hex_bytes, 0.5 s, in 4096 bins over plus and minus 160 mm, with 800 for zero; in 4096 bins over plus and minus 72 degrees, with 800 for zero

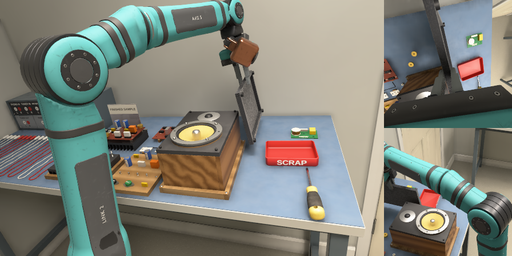R 145 257 881, 16 98 -6, 93 -18 -33, 14. Camera 476, -6 42 91, 99 15 0

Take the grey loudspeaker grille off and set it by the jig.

80077593E800800800FFF
